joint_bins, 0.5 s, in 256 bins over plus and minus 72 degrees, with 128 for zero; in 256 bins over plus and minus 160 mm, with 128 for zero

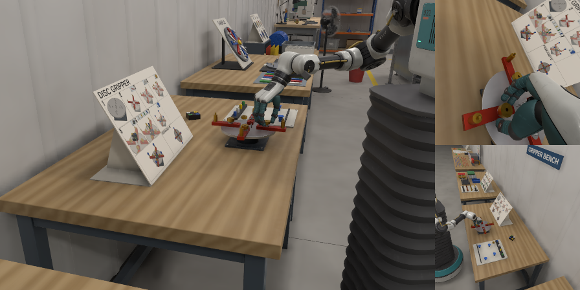R joints -17 58 120 54 -54 -2, 384 -357 910, -1 -1 -100, 89 45 -1, 31, tips 15 24 125, 24 70 126, 6 70 126, -10 40 66, -22 39 59. Torso joints 412. Base. Camera 680 933 1327, -9 -93 -36, -100 9 1

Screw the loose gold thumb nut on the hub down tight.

165 111 99 171 69 31 81 128 128 128 128 128 128 128 128 128 128 128 128 128 128 128 128 128 128 128
